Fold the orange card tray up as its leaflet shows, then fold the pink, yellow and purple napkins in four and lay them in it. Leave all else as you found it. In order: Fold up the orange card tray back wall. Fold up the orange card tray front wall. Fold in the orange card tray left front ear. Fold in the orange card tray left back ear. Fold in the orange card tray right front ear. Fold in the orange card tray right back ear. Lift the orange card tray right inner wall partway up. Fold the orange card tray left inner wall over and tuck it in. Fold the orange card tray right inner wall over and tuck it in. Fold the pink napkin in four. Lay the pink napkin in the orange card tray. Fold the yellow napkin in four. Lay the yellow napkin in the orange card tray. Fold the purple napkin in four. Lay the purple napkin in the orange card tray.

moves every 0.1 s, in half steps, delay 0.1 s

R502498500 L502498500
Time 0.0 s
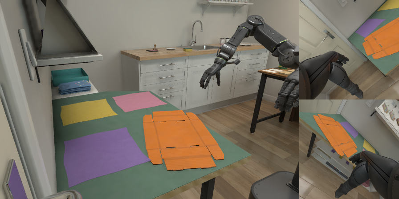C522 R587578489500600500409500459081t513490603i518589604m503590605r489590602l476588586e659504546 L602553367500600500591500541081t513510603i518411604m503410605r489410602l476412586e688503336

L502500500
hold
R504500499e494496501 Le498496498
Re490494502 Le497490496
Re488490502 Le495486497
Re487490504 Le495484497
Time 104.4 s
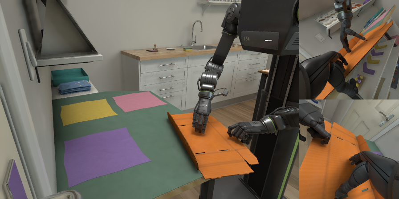C522 R562604426501600502460502408081t513490603i518589604m503583607r490590602l476588586e596564516 L590611408454589504588546491028t513488590i514433591m506463562r492467556l482467550e637539343

R468498491502462498500
R468500491502462500500
R468500493502462500500
R473502494502466500500
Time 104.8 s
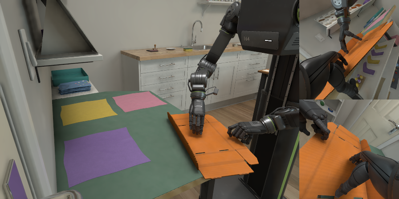C522 R556604424501600504482504402081t513490603i518589604m503589605r490590602l476588586e585560515 L590611408454589504588546491028t513488590i514433591m506463563r492467556l482467550e637539343

R481508495502476498500
R489512498
R496508499500494500500
R500504502
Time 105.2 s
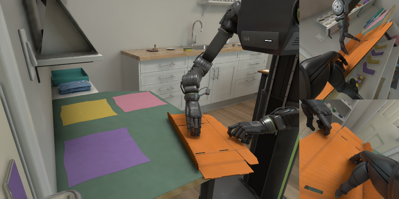C522 R552605423501600505498505400081t513490603i518589604m503589605r490590602l476588586e578557513 L590611408454589504588546491028t513488590i514433591m506463563r492467556l482467550e637539343

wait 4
Rm500501500
hold
hold
R502504502
R502508502m501500501
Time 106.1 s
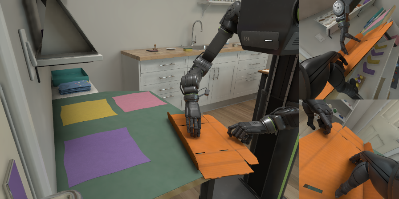C522 R552606423501600505499505400081t513490603i518589604m503590605r490590602l476588586e578557513 L590611408454589504588546491028t513488590i514433591m506463562r492467556l482467550e637539343

R502512502
R500514502
Rm501501501
R503514504
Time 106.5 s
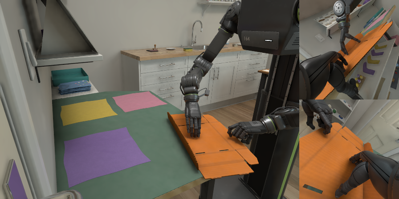C522 R552606423500600503499503400081t513490603i518589604m504589605r490590602l476588586e578557513 L590611408454589504588546491028t513488590i514433591m506463563r492467556l482467550e637539343

R503514504
R502516502m500501501
hold
hold
L491498497
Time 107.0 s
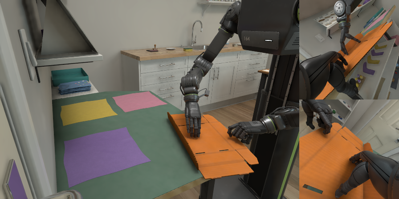C522 R552606423500600502499502400081t513490603i518589604m503589605r490590602l476588586e579557513 L590611408454589504588546491028t513488590i514433591m506463563r492467556l482467550e637539343

L483498495
L477500494502500502500
Rm500502502 L475500494
L475500494
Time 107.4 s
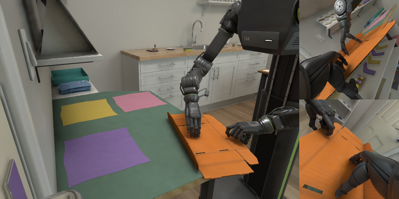C522 R552606423500600502499502400081t513490603i518589604m503589605r490590602l476588586e579557513 L587611408454589505588546491028t513488590i514433591m506463563r492467556l482467550e637539343

L477498494500498500500
L483494493
L489488496
Rm500503501 L493480497500500498500
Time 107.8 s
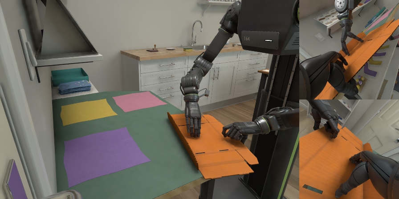C522 R552606423500600502499502400081t513490603i518589604m503589605r490590602l476588586e579557513 L583611407454588505588547492028t513488590i514433591m506463563r492467556l482467550e635539343

L496476499
L496474499499500496500t500499500
L496474499499500496500e494484487
L491474497501500496500
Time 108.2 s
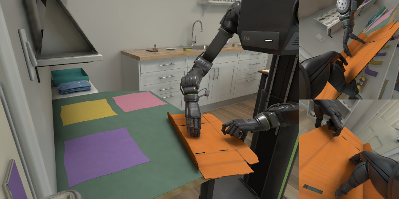C522 R552606423500600502499502400081t513490603i518589604m503589605r490590602l476588586e579557513 L583607406455589504589545491029t514490591i514433591m506463563r492467556l482467550e636537341

L489474498501500494500
Rm501504501 L486474498t499497498
L484474499499500496500t499496498
R503516504 L481476497499500496500
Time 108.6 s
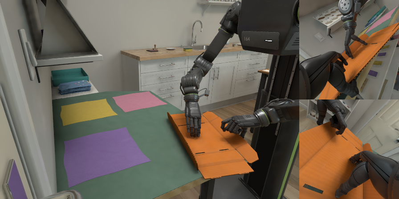C522 R552606423500600502499502400081t513490603i518589604m503589605r490590602l476588586e579557513 L582603406457590504590543492029t514490592i514433591m506463563r492467556l482467550e635534339

L479478495499500494500t499496497
L477480496
L477482496499500494500t499496497
L475484496
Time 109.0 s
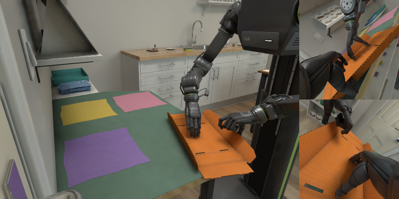C522 R552606424500600502499502400081t513490603i518589604m503590605r490590602l476588586e579557514 L578600405460591504591540491027t514488591i514433591m506463563r492467556l482467550e634532338

L473486496501500496500
L473490496501500496500t499498498
R502514502m502501501 L473492496
Rm502500501 L473496496t499499498
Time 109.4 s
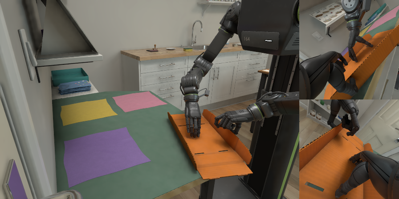C522 R551606424500600502499502400081t513490603i518589604m502592605r490590602l476588586e579557513 L574598405462592504592538491026t513487590i514433591m506463562r492467556l482467550e632531337

L471496495
R502516502m503499501 L471500495t500499499
L471502495t500500499
L473506494e480498503
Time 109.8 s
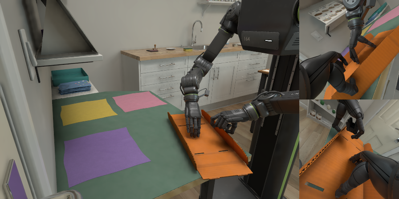C522 R551606424500600502499502400081t513490603i518589604m503592605r490590602l476588586e579557513 L570598404462593504592538491026t514487590i514433591m506463563r492467556l482467550e630530337

Rm503498501 L473508494t499500499
L473510494
L477512496
R504516501m503497502 L483510497
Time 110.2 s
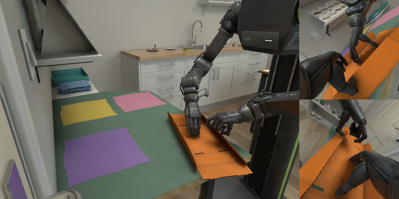C522 R551606424500600502498502400081t513490603i518589604m503592604r490590602l476588586e579557513 L566599404463593504592538491026t514487590i514433591m506463562r492467556l482467550e627530338

hold
Rm503496502 Lt499500499
Lt499501500
hold
Rm503496503
hold
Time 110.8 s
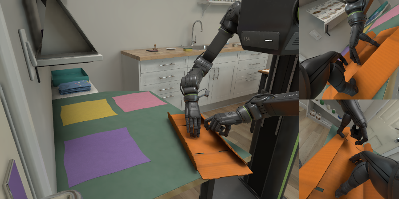C522 R551606423500600502498502400081t513490603i518589604m503591604r490590602l476588586e579557513 L565600403463593504592538491027t514488590i514433591m506463563r492467556l482467550e626530338

Rm503495503 L500502498
L506498497498504500500
L518492497498506500500
Rm504495503 L534490498498506500500
L547492502
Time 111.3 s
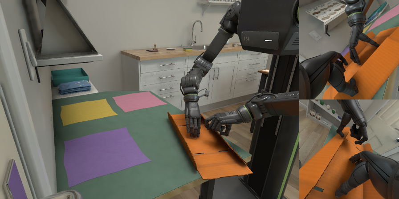C522 R551606423500600501498501400081t513490603i518589604m503591605r490590602l476588586e579557513 L566599403463593504592537490027t514488590i514433591m506463562r492467556l482467550e627530338

R505518503m503494502 L556502505501502504500t500500499
R505518503 L558508504t501500500
L553506491500506502500
R505516503 L544496474499510496500t500501500e531464477
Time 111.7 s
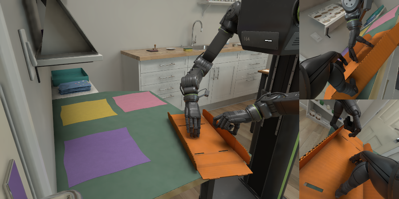C522 R551606423500600501498501400081t513490603i518589604m503590605r490590602l476588586e579557513 L574599404461592505591539488027t513488590i514433591m506463562r492467556l482467550e632529336

L538486461499514492500t499500500
L531480454498516490500
Rm503494503 L528484449498518490500
L523490445499518492500
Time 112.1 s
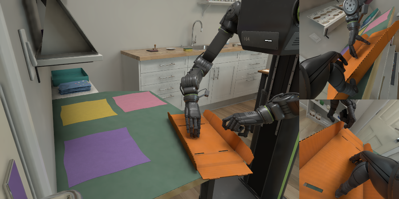C522 R551606423500600501498501400081t513490603i518589604m503590605r490590602l476588586e579557513 L581597398465593507592536481027t513488590i514433591m506463563r492467556l482467550e638522332

L521494444499518494500
L521494442497518494500
L521494442497518494500
L521494442497518494500
